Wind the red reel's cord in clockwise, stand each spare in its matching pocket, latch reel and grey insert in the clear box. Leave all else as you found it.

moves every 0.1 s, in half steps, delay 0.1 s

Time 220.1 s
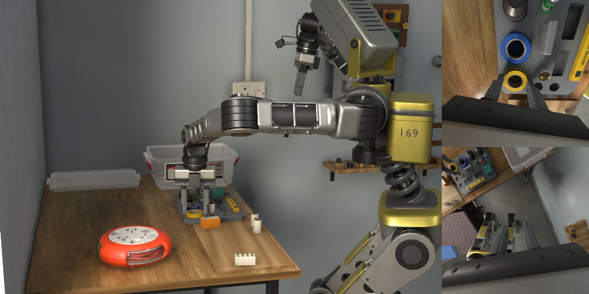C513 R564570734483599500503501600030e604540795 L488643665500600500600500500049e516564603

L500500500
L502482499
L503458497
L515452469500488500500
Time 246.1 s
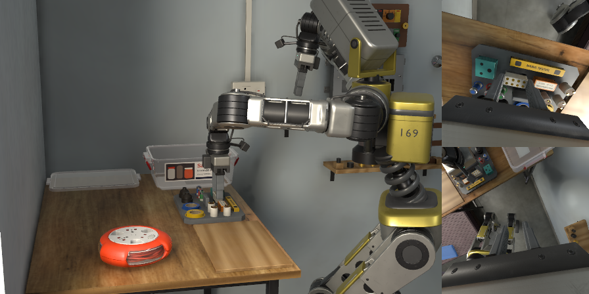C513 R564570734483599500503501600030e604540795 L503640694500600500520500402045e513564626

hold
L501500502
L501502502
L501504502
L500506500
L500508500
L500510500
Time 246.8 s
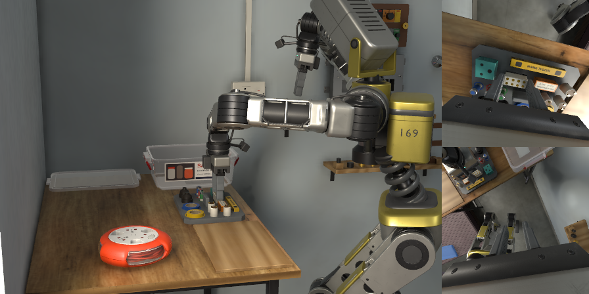C513 R564570734483599500503501600030e604540795 L503640695500600500521500402045e513565627

L500510500
L500512500
L500510500
L500506500
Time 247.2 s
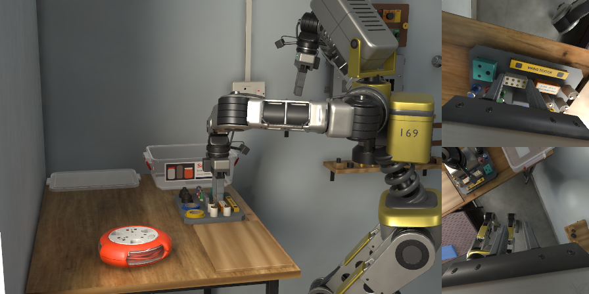C513 R564570734483599500503501600030e604540795 L503643695500600500520500402045e513566627

hold
hold
L500500500500500500507
hold
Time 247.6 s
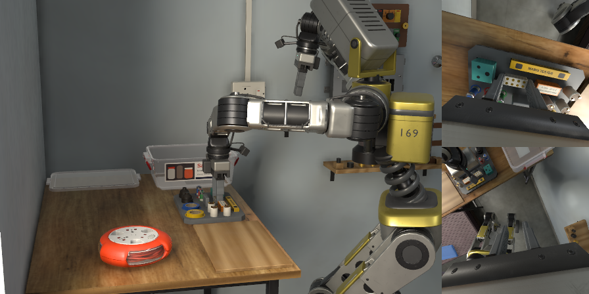C513 R564570734483599500503501600030e604540795 L503643695500600500520500402048e513566627

hold
hold
L500494500
L500468500
L498440495
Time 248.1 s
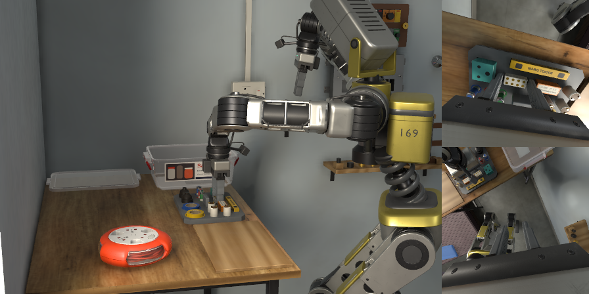C513 R564570734483599500503501600030e604540795 L503642695500600499520500402052e513566627

L486426474499496503500
L471434445497492503500
L452456414496486506500
L440480393495482509503
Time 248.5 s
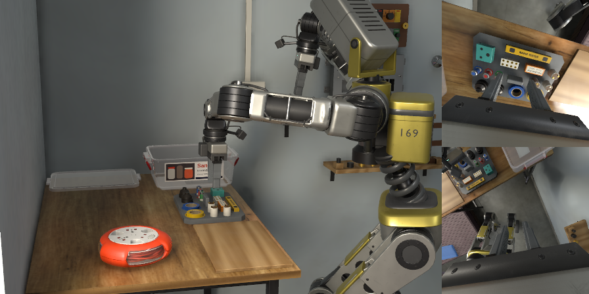C513 R564570734483599500503501600030e604540795 L499628687497600499524499403052e514559620

L435492382495482509500e515488412
L434492383495482509500e520486418
L434492385493482510500
L436490384493480510500
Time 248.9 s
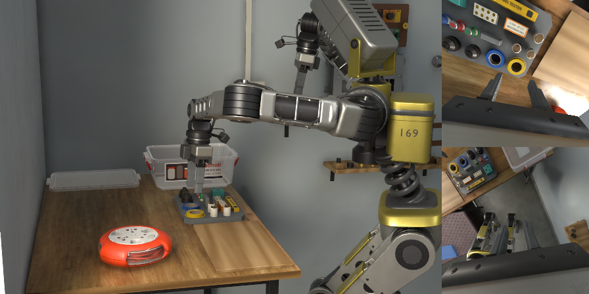C513 R564570734483599500503501600030e604540795 L485626662491599495537498407055e517556602

L435490382496480511500
L435490382496482511503
L435492382493482510500
L436492384493482510500
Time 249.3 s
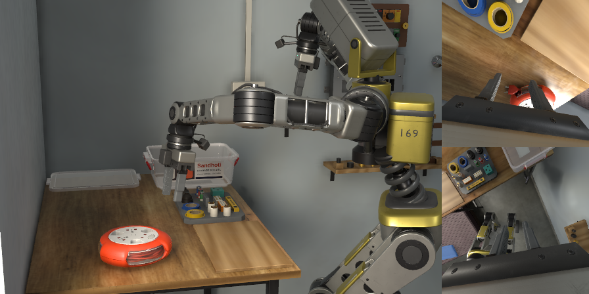C513 R564570734483599500503501600030e604540795 L472624637485598490550499413058e522556588

L436490384493480510500e520500467
L436490384493480510500e517500475
L438494388494482511500e511502482
L445502398495484509500
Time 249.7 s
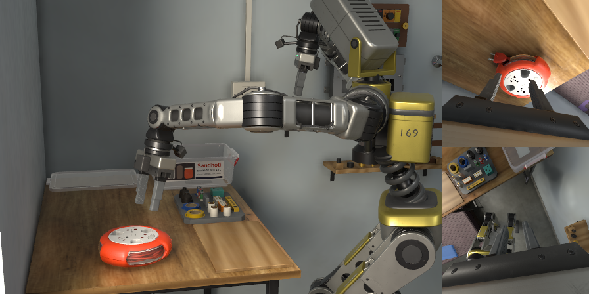C513 R564570734483599500503501600030e604540795 L458622613480597483562499421058e526557581

L458516422496488506500
L472532449498492505500
L485546476
L495548494
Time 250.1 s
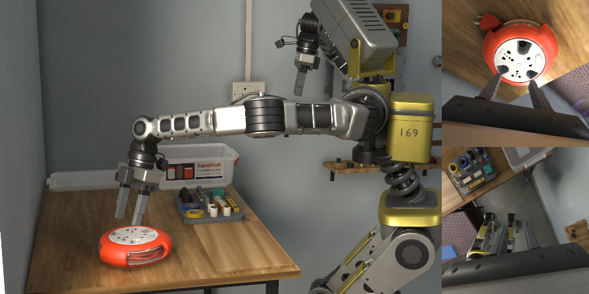C513 R564570734483599500503501600030e604540795 L450627598478595480568500427058e527560579

L501532502
L501510502
hold
hold
hold
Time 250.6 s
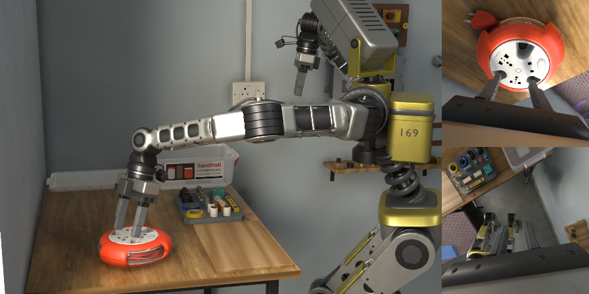C513 R564570734483599500503501600030e604540795 L450632597477595480568500427058e526562580

hold
L502504499498494501500
L502508499498490501500
L502512499
L501512497
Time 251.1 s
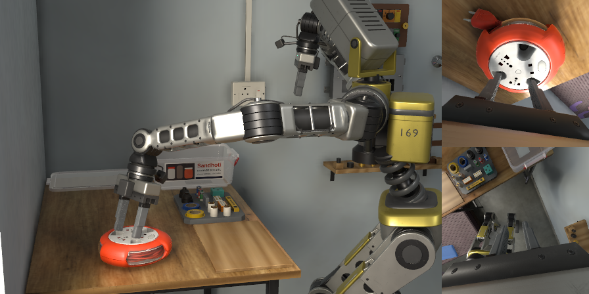C513 R564570734483599500503501600030e604540795 L450633597478595478571500430058e526562580

L502508499
L503502503
L503502503509500491500
L501502502518500481500
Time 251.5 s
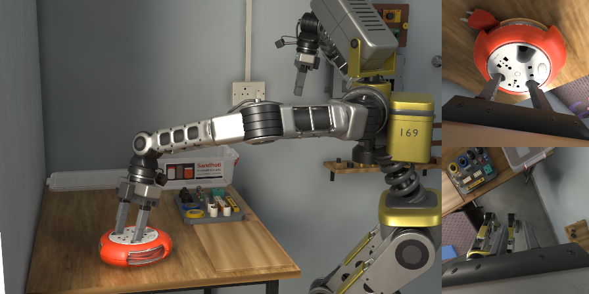C513 R564570734483599500503501600030e604540795 L451634598479595478571500430058e526563580

L501504502522500477500
L501506502522500477500
L500508500519500483500
L500510500512500488500
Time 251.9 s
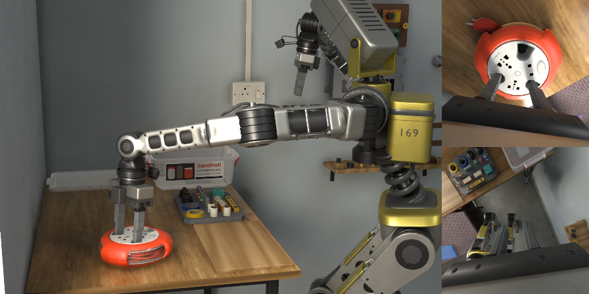C513 R564570734483599500503501600030e604540795 L451635598495600494571499430058e523566584

L500510500509500491500
L499512503
L500512500
L500510500500500500500
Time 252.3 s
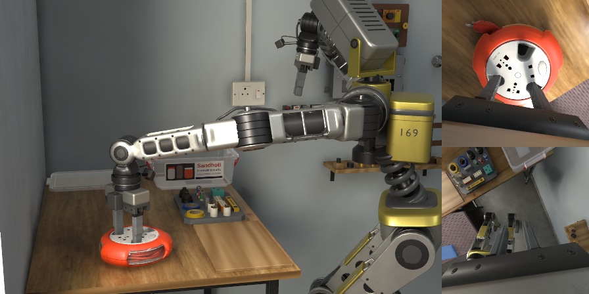C513 R564570734483599500503501600030e604540795 L451637598500600499571500430058e521569588

L500508500
hold
hold
hold
L500500500500500500491
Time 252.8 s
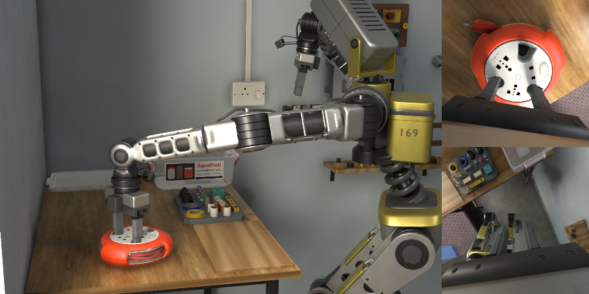C513 R564570734483599500503501600030e604540795 L451639598500600500571500430058e521569589

hold
hold
hold
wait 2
L500472500
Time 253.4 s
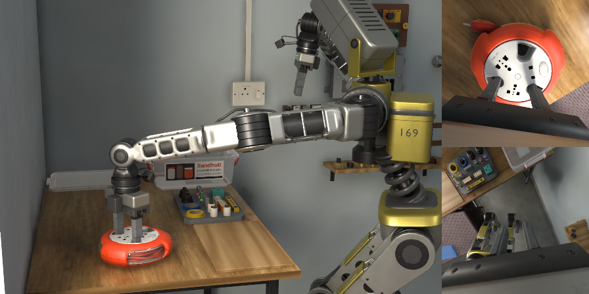C513 R564570734483599500503501600030e604540795 L451639598500600500571500430055e521569589

L500442500
L501418508500496500500
L510412522502490499500
L521426552502478499500
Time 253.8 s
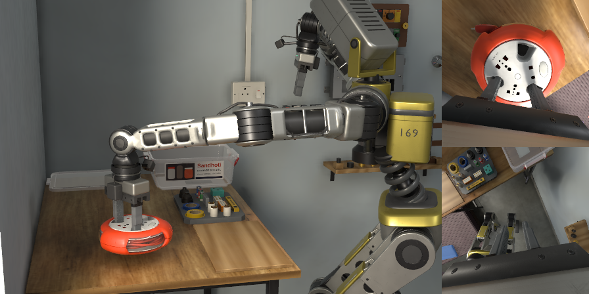C513 R564570734483599500503501600030e604540795 L451629598500600499572499430055e522565587

L533444577500468500500e509460491
L539462596500462500500
L542470602502458499500
L543476604502456499500
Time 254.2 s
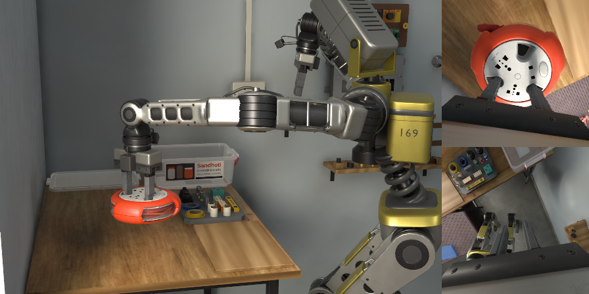C513 R564570734483599500503501600030e604540795 L457617613500600499585500447055e523557585

L543476604502454499500
L543476604502454499500
L543476604502456499500
L542476602500456500500e487476543
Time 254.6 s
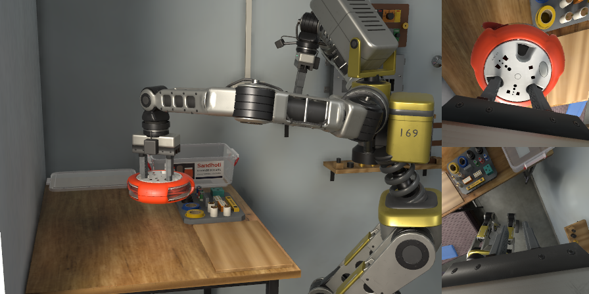C513 R564570734483599500503501600030e604540795 L465613632500600499596500473055e522553590

L542476602500456500500e487472550
L543476604502456499500e489474553
L543476604502456499500
L542476602501456502500
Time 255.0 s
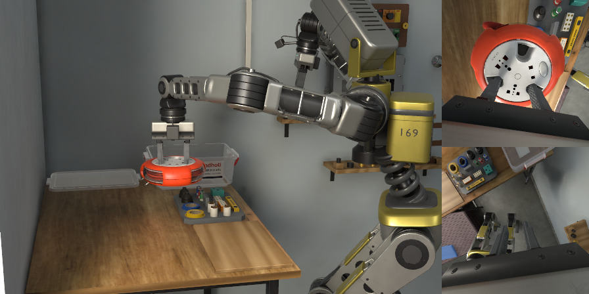C513 R564570734483599500503500600030e604540795 L475608657501600499600499509055e519548600

L543476604501456502500
L543476604502456499500
L540476603502454499500
L542476602501456502500
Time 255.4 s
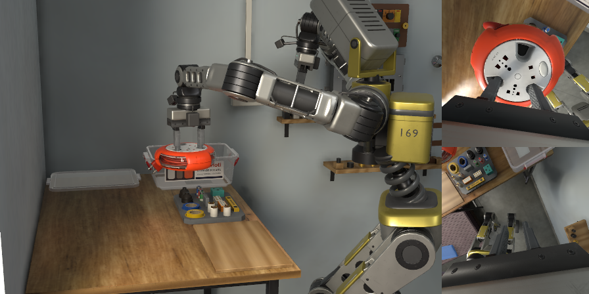C513 R564570734483599500503500600030e604540795 L484604679501600499592500540055e517544615

L542476602501456502500e512478585
L542476602500456500500e519480590
L541476600502456499500
L536480589503462501500
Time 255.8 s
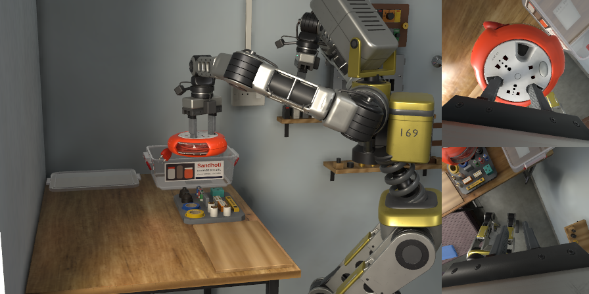C513 R564570734483599500503500600030e604540795 L493599700501600499574500567054e520541634

L530482570501470502500
L517488538501482502500
L507494515
hold
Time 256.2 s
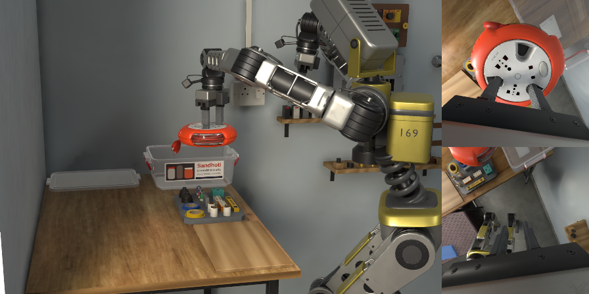C513 R564570734483599500503500600030e604540795 L499596715501600500558500581054e524540648

hold
hold
B504500495
B516500482
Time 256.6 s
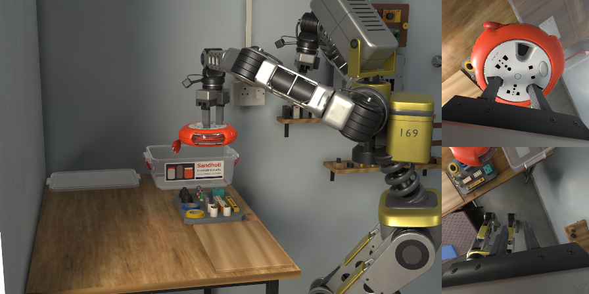C513 R564570734483599500503501600030e604540795 L499596716500600500557500582054e524540648

B533499463
R497502503 L495500504 B546498448
B552497442
B550497444
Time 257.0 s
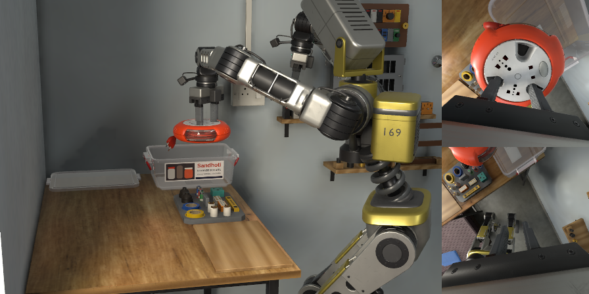C513 R559570742483599502512500599030e604540799 L493596730500600500564500576054e511540660

B541498454
L502496499 B525499471
hold
L502494495
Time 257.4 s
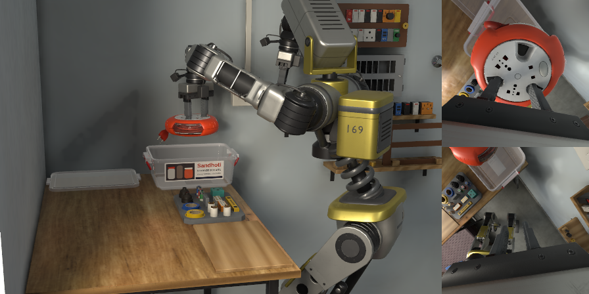C513 R553570756484599503525501597030e606540806 L486596752501600500574500567054e494540681

hold
hold
R498500501
hold
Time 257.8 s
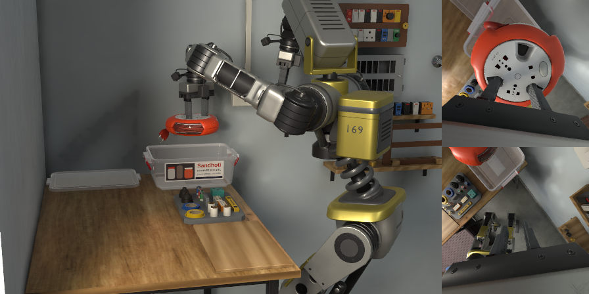C513 R554570756484599504526501597030e606540806 L486596753500600500574500567054e494540681

hold
hold
L500520500
L502546499
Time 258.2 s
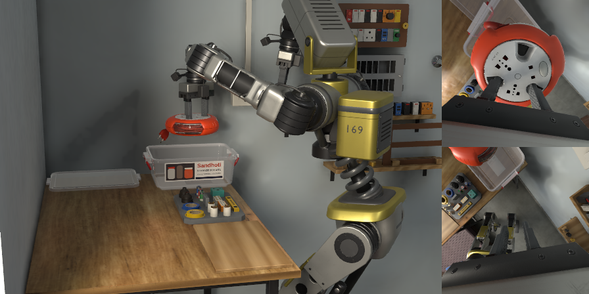C513 R553570756484599504526501597030e606540806 L486596753500600500574500567054e494540681

L502568499
L500576500
L500580500
L500578500
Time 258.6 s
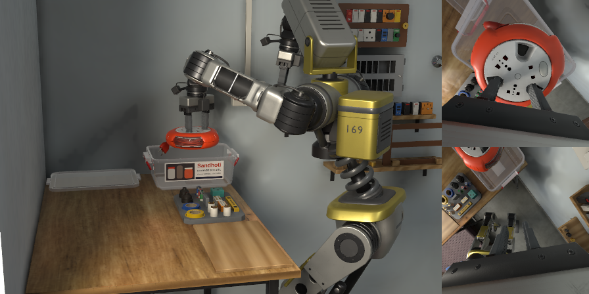C513 R553570756484599504526501597030e606540806 L486609753500600500574500567054e492546681

L503572501
L507566501
L514560502
L520552504
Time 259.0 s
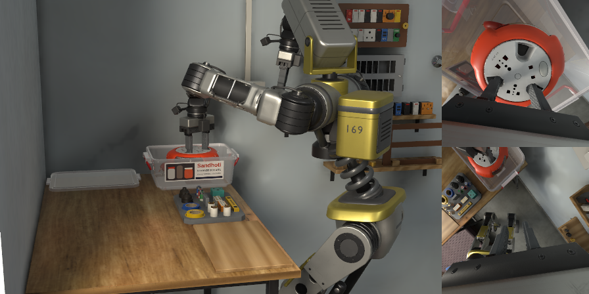C513 R553570756484599504526501597030e606540806 L487626753500600500574500567054e490554683

L517542503
L512532503
L504524500
L502518499
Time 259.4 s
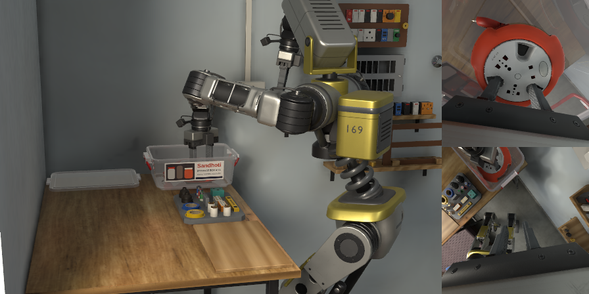C513 R553570756484599504526501597030e606540806 L490636754500600500574500567054e491559685

L500508500
L502504499
hold
hold
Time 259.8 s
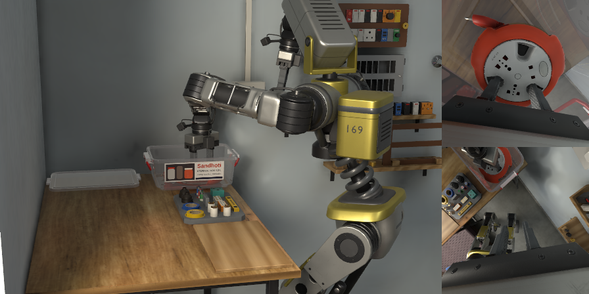C513 R553570756484599504526501597030e606540806 L490638754500600500574500567054e491560685

L500498500
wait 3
L500500500500500500510
L500500500500500500506
hold
hold
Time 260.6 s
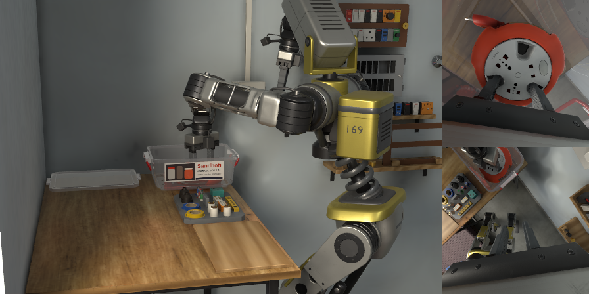C513 R553570756484599504526501597030e606540806 L490638754500600500574500567061e491560685

L500490500
L501468497
L501442497
L501420497
L501416484500504500494
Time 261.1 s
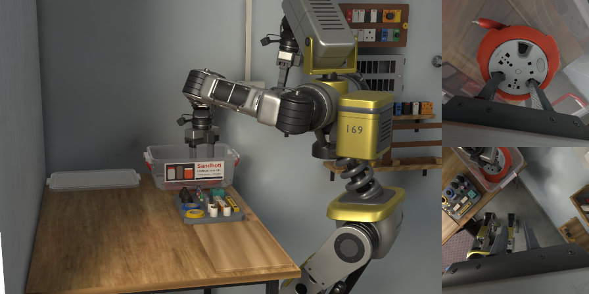C513 R553570756484599504526501597030e606540806 L490632753500600500574500567060e491556684

L504430452500512500500
L505450419500518500489
L506474396500522500500
L509494384499526498493
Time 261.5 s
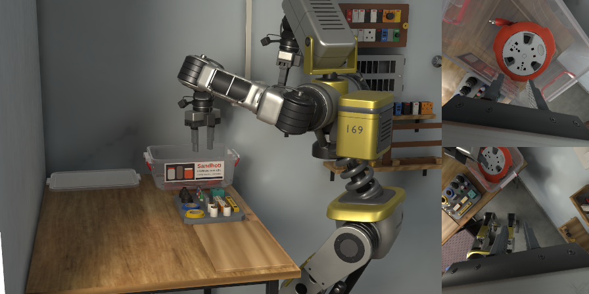C513 R553570756484599504526501597030e606540806 L491617744500600500579500561047e487546674

L509502379499526498500
L508502378500526500493e482486387
L510502377498528501500e491488388
L511504379497528499492e497498387
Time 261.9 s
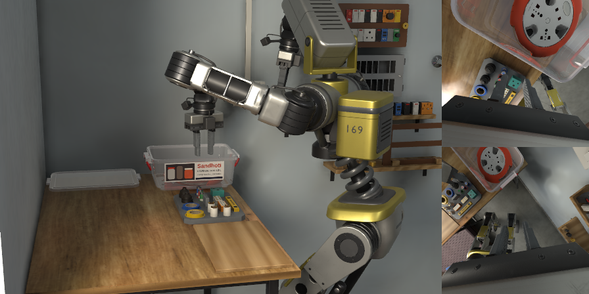C513 R553570756484599504526501597030e606540806 L493616719500600501589500545033e481542650

L508508382499526498500e504512388
L508518391499524498497e509520395
L507530413498520501500
L506546440498514501500
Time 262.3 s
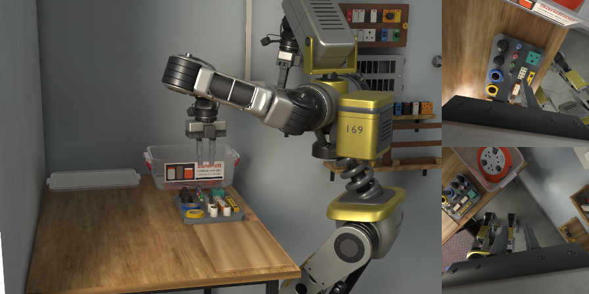C513 R553570756484599504526501597030e606540806 L495617695500600501596500528022e482543626

L503562468
L500568487499502498500
L498564496
L499550498
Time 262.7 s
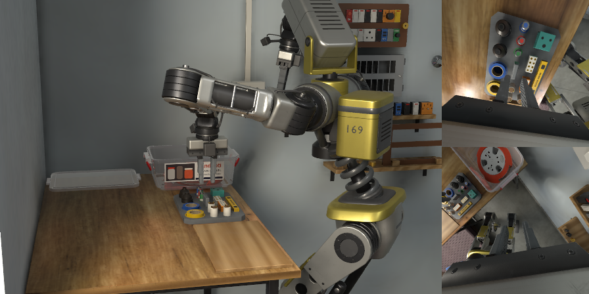C513 R553570756484599504526501597030e606540806 L495629686500600500598500521022e481550620

L500526500
hold
hold
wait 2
L499506503
